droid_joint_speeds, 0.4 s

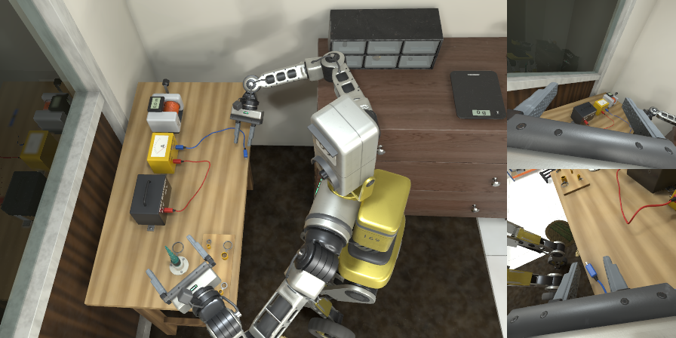R joints 72 59 -84 87 -49 66 -82, 458 -192 67, -7 76 -65, 100 9 0, 40. L joints 33 56 46 120 -85 88 6, 359 377 453, 87 -48 -7, -47 -88 10, 110. Torso joints 352. Base. Camera -36 609 1503, 25 -43 -87, -92 -37 -8

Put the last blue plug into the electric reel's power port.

[-0.02, 0.02, 0.00, 0.01, 0.00, 0.06, -0.09, 0.64, 0.00, 0.00, 0.00, 0.00, 0.00, 0.00, 0.00, 0.00, 0.000, 0.000, 0.000, 0.000]
